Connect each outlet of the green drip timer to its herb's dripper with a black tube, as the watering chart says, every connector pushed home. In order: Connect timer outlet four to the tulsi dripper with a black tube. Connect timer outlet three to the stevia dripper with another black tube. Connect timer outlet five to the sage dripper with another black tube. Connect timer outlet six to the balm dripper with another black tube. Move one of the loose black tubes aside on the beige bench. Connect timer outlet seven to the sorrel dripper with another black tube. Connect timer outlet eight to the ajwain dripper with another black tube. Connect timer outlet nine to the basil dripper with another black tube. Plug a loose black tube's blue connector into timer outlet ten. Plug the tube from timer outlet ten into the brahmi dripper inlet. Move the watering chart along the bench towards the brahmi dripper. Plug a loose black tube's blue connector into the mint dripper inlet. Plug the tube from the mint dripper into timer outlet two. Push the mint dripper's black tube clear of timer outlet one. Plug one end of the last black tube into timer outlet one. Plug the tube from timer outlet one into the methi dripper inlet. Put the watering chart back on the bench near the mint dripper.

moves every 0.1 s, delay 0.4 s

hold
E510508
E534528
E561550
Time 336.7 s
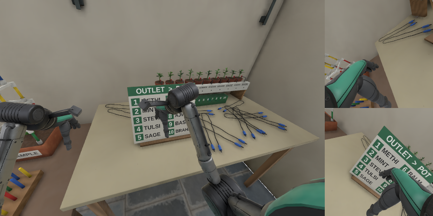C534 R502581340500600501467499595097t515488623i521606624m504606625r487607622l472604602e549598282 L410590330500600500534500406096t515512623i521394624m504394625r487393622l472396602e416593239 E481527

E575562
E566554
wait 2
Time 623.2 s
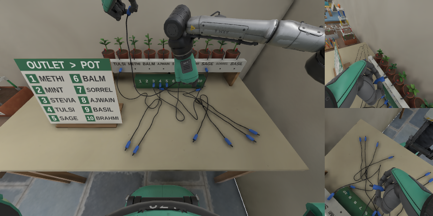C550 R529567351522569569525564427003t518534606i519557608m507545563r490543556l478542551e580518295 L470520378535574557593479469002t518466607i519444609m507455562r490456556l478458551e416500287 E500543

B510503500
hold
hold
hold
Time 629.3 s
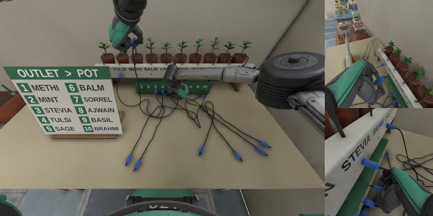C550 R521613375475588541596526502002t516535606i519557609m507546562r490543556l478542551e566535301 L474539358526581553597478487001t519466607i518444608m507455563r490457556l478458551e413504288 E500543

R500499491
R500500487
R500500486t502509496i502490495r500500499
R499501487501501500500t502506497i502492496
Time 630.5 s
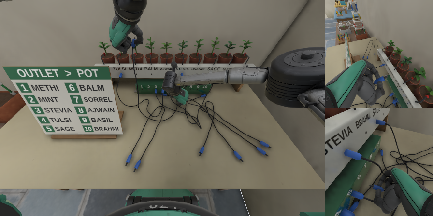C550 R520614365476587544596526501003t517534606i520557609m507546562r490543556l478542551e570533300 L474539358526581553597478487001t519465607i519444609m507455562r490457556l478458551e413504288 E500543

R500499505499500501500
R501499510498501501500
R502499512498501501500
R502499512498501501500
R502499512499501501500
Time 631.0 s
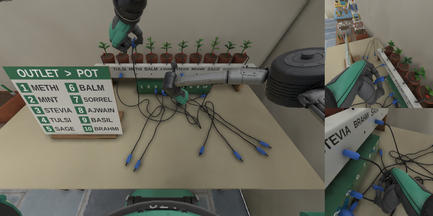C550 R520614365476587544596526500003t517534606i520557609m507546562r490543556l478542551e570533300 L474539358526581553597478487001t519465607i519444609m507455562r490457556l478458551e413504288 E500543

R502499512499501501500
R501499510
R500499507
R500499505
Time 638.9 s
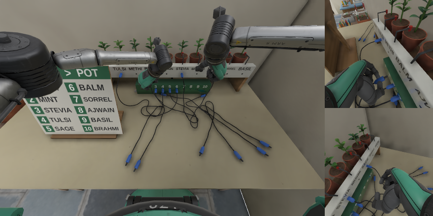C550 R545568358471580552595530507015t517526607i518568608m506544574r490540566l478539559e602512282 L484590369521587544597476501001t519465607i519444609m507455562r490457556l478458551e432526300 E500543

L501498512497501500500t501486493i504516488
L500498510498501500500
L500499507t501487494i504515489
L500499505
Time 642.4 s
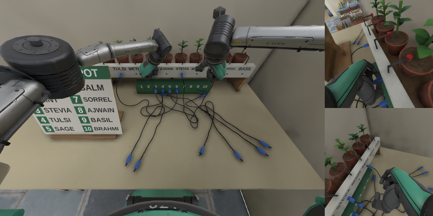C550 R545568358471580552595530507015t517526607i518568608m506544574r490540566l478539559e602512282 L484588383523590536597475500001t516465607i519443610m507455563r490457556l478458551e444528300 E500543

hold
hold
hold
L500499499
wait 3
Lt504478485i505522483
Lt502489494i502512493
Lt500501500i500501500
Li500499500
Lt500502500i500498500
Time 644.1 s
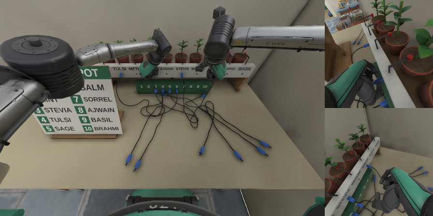C550 R545568358471580552595530507015t517526607i518568608m506544574r490540566l478539559e602512282 L484588383523590536597475500004t516467607i519441610m507455563r490457556l478458551e444528301 E500543

Li500499499m500500506r500501503l501502505
L500498499m499500504r500502503l500500503
L499494497i500501500r500502503l500500502
L498489495m500500502r500501503l500500502
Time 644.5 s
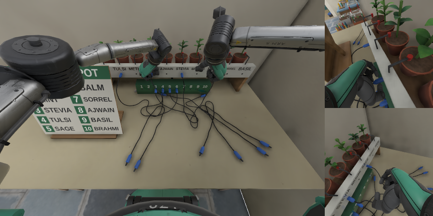C550 R545568358471580552595530507015t517526607i518568608m506544574r490540566l478539559e602512282 L484588383523590536597475500014t516474607i517433608m507456567r490458558l478458553e444528301 E500543

L497486494
R499499499 L496483493r500499502
R498498499 L496481494
R496496500500499500500 L496477494
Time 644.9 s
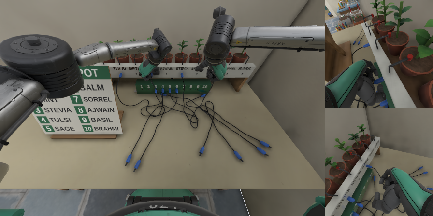C550 R545568358471580552595530507015t517526607i518568608m506544574r490540566l478539559e602512282 L484587382523590536597476499015t517474606i517432608m506457573r490461563l478460558e443527301 E500543

R493494500500498500500 L496473493
R489491500500497500500 L493465491
R485488500499496499500 L491459489501500500500
R480484500498493498500 L486454488502500500500
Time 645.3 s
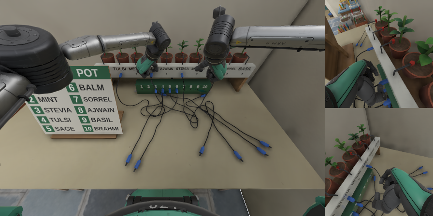C550 R544567358471580552595530507015t517526607i518568608m506544574r490540566l478539559e602512282 L482580380523590536597476500015t517474606i517432608m507456574r490460565l478460559e439524300 E500543

R475481499498491498500 L481454486503500500500
R471478500498488497500 L474457485504499499500
R467475500497485496500 L469462484505499499500
R463472500497482496500 L464469482505499499500
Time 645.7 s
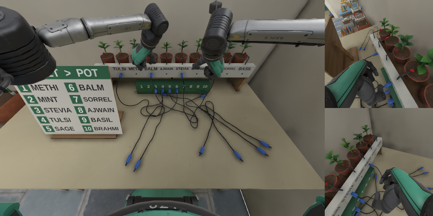C550 R540564358469581551595530511015t517526607i518568608m506544574r490540566l478539559e599510283 L479566376523590537597476499015t517474606i517432608m507456574r490460566l479460559e433517299 E500543

R461470500497482496500 L460476480506499499500
R461470500498483496500 L460478479506498499500
R461471500498486496500e472484506 L461477478505498499500
R469476500498490497500 L470479480503499499500
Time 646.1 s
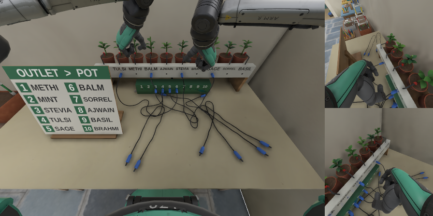C550 R528555358465584542593526525015t517526607i518568608m506544574r490540566l478539559e593506286 L469548370524587543597475499015t517474606i517432608m507456574r490460566l479460559e420508293 E500543

R479484499499494499500 L481483485
R490492500500497500500 L492489492
L498495497500500501500
R501499500 L500499500
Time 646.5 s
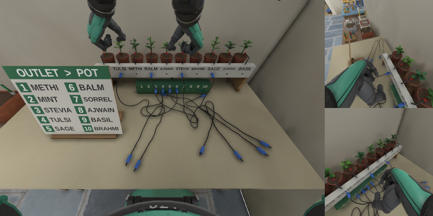C550 R512543357462588529586523546015t517526607i518568608m506544574r490540566l478539559e582500289 L453538361524583551596473498015t517474606i517432608m507456574r490460566l479460559e403506283 E500543

L500500500500499500500
hold
hold
L500500500 B499496494
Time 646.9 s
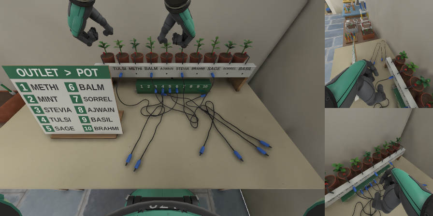C550 R506539357461589525583522551015t517526607i518568608m506544574r490540566l478539559e577498290 L448533357524582552596473498015t517474606i517432608m507456574r490460566l479460559e398506279 E500543

B496486479
B491474461
B488465448
B487462444
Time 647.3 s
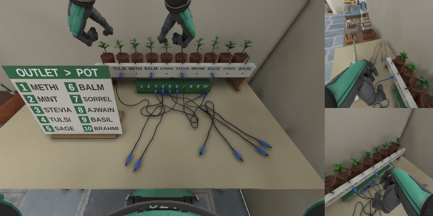C550 R506539357461589526583522551015t517526607i518568608m506544574r490540566l478539559e577498290 L448533357524582552596473499015t517474606i517432608m507456574r490460566l479460559e399505279 E500543

B489466449
B491475462
B496487480
B498490485
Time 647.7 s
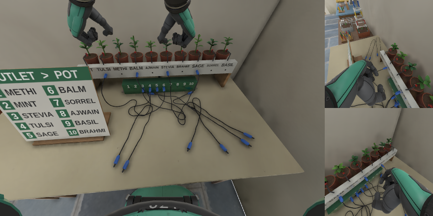C550 R506539357462589526584522550015t517526607i518568608m506544574r490540566l478539559e578498290 L448533357524582552596472499015t517474606i517432608m507456574r490460566l479460559e399506278 E500543

B499482474
B497470457
B496462446
B496460444
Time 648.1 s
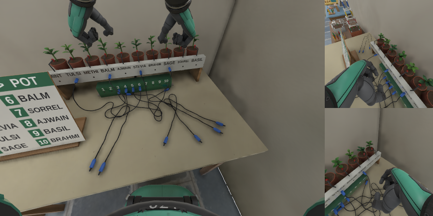C550 R506539357460588526583523551015t517526607i518568608m506544574r490540566l478539559e576498291 L448532357523582552597474499015t517474606i517432608m507456574r490460566l479460559e397506279 E500543

B497465452
B497476467
B498490485
hold
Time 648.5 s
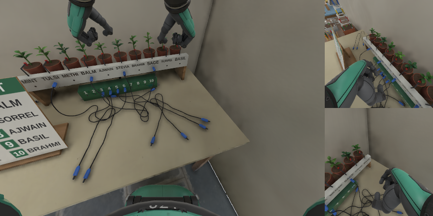C550 R506539357462589526584522550015t517526607i518568608m506544574r490540566l478539559e578498290 L448533357524582552596473499015t517474606i517432608m507456574r490460566l479460559e399506278 E500543

hold
hold
hold
hold
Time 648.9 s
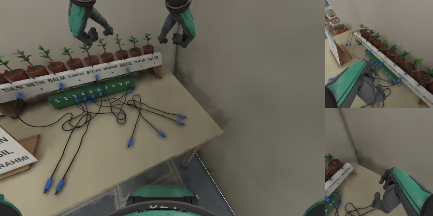C550 R506539357460588526583523551015t517526607i518568608m506544574r490540566l478539559e576498290 L448532357523582552596474499015t517474606i517432608m507456574r490460566l479460559e397505279 E500543

hold
hold
hold
hold
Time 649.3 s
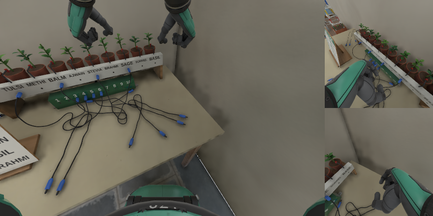C550 R506539357461589526583522551015t517526607i518568608m506544574r490540566l478539559e577498290 L448533357524582552596473499015t517474606i517432608m507456574r490460566l478460559e398506279 E500543

R501501500
R497506499500499500500
R491513498501498500500 L500500500
R483525497502496499500
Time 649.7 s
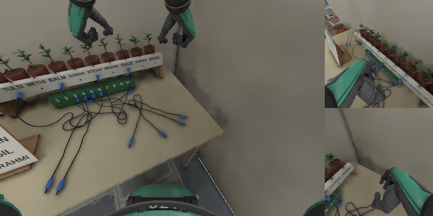C550 R506539357461589526583522551015t517526607i518568608m506544574r490540566l478539559e578498290 L448533357524582552596473499015t517474606i517432608m507456574r490460566l479460559e399506279 E500543

R475534496502494498500 L499501501
R469537494503491498500 L500500502500499500500
R466536494504488498500 L500500502
R465535493505487498500 L500500501501499500500
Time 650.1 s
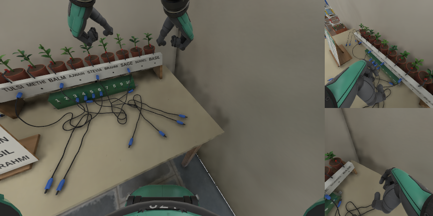C550 R504541357461588526583522552015t517526607i518568608m506544574r490540566l478539559e577499291 L448533357524582552596473499015t517474606i517432608m507456574r490460566l479460559e398506279 E500543

R465536493505486497500
R465536493506485498500 L500499500
R467537494506485498500
R470539494506486499500
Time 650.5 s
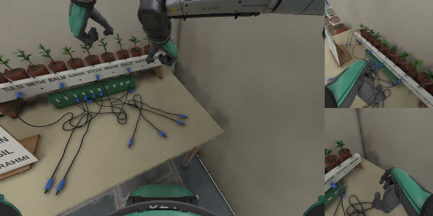C550 R492556355460588524576517563015t517526607i518568608m506544574r490540566l478539559e571504295 L448533358523582552596473500015t517474606i517432608m507456574r490460566l479460559e399506279 E500543

R473541495505487499500 L500499500500499500500
R476544495505489500500
R480546496504490500500
R484546497503492500500e484521503 L500500501
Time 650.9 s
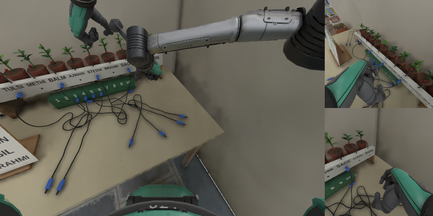C550 R475574351458588522559508580015t517526607i518568608m506544574r490540566l478539559e560512299 L448533358523581553596473500015t517474606i517432608m507456574r490460566l479460559e399506279 E500543

R488544498503495500500
R493534499502497500500
R497523500
R499510500
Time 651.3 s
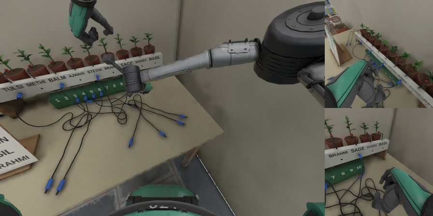C550 R466590349456587521547503588015t517526607i518568608m506544574r490540566l478539559e554519301 L448533358522582553596473501015t517474606i517432608m507456574r490460566l478460559e399505279 E500543

R500504500
hold
hold
hold
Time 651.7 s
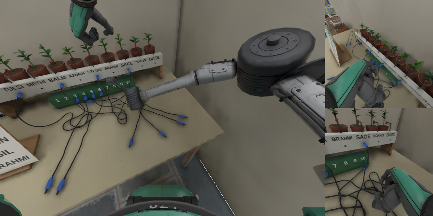C550 R462605349455587520541500591015t517526607i518568608m506544574r490540566l478539559e549527301 L448533359522582553596473501015t517474606i517432608m507456574r490460566l479460559e399506280 E500543

hold
R501499500
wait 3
R492506502
R484513504501499501500e487519499
R479517505e485528498
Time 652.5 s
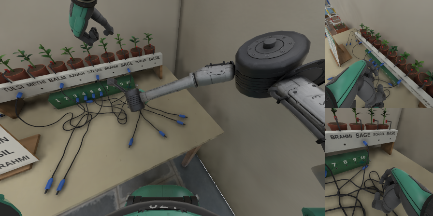C550 R463606349455587520542500591015t517526607i518568608m506544574r490540566l478539559e549527301 L448533359522581553596473501015t517474606i517432608m507456574r490460566l479460559e399506280 E500543

R482517506e486529497
R488514503e490523497
R496510501e497517497
R500509500e501513498
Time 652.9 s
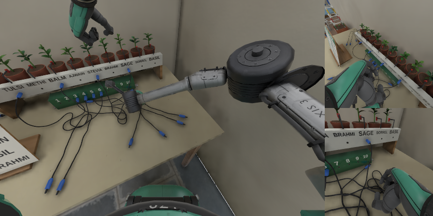C550 R458609350454587520541500591015t517526607i518568608m506544574r490540566l478539559e546531301 L447533359522581553596473501015t517474606i517432608m507456574r490460566l479460559e399506280 E500543

R501508500e501512498
R500506500
hold
hold
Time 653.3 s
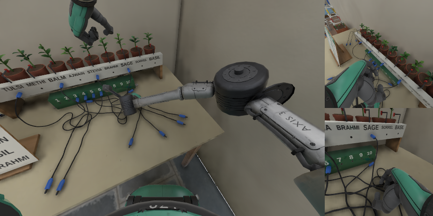C550 R454615351454587521541500591015t517526607i518568608m506544574r490540566l478539559e542540300 L448533359522581553596473501015t517474606i517432608m507456574r490460566l479460559e399506280 E500543

hold
Rt500502500i500497500
Rt500505500i500495500
hold
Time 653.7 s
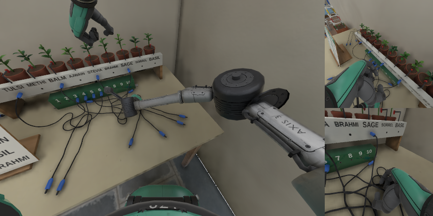C550 R454617351454586521541500591015t517526607i518568608m506544574r490540566l478539559e543544299 L448533359522582553596473501015t517474606i517432608m507456574r490460566l478460559e399506280 E500543

Ri500495500
Ri500495500
Rt500501500i501495500
Rt500502500i501495500
Rt500503500i501495500
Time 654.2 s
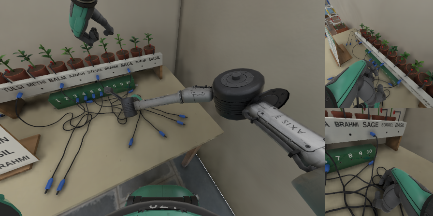C550 R454617351454586521541500591009t517530607i518564608m506544574r490540566l478539559e543544299 L448533359522582553596473501015t517474606i517432608m507456574r490460566l479460559e399506280 E500543

Rt500504500i500495500
Ri500495500
Rt500503500i500495500
Rt500503500i501495499
